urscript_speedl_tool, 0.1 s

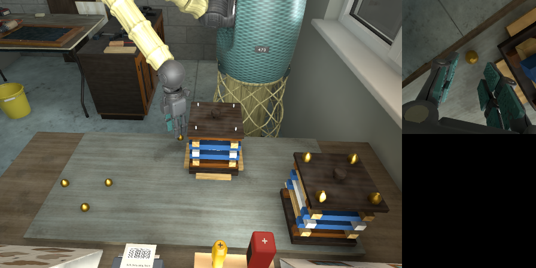R -93 616 718, 0 100 0, 59 0 -81, 42. Base. Camera 1514, 0 67 74, 100 0 0

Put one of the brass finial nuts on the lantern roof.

speedl(in_tool([-0.005, -0.004, 0.106, 0.00, 0.00, 0.00]), a=5)
rq_move(160)
set_base([0.000, 0.000, 0.00])
